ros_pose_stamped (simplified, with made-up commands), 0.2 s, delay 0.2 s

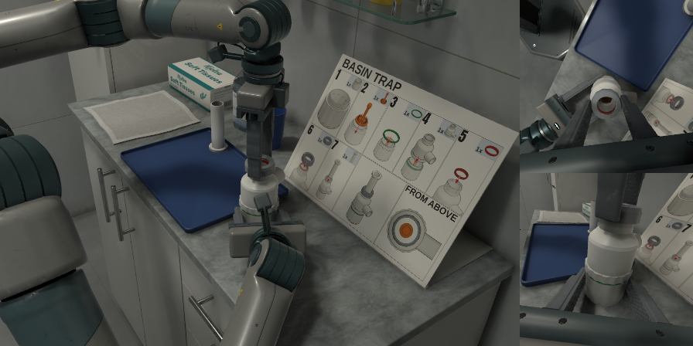R 519 -269 29, 67 67 -33, 71 -71 0, 71. L 519 -270 148, 0 0 -100, 93 37 0, 54. Base. Camera -131 -787 660, 66 52 -54, 63 -77 2
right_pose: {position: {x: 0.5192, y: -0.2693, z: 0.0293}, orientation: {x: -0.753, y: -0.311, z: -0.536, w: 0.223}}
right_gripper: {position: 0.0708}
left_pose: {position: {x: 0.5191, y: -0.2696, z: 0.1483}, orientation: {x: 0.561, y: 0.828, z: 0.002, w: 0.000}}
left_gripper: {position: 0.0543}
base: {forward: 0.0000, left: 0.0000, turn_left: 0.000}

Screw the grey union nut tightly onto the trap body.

right_pose: {position: {x: 0.5191, y: -0.2691, z: 0.0293}, orientation: {x: -0.753, y: -0.311, z: -0.536, w: 0.222}}
right_gripper: {position: 0.0608}
left_pose: {position: {x: 0.5189, y: -0.2695, z: 0.1482}, orientation: {x: 0.325, y: 0.946, z: 0.002, w: 0.000}}
left_gripper: {position: 0.0643}
base: {forward: 0.0000, left: -0.0001, turn_left: 0.000}
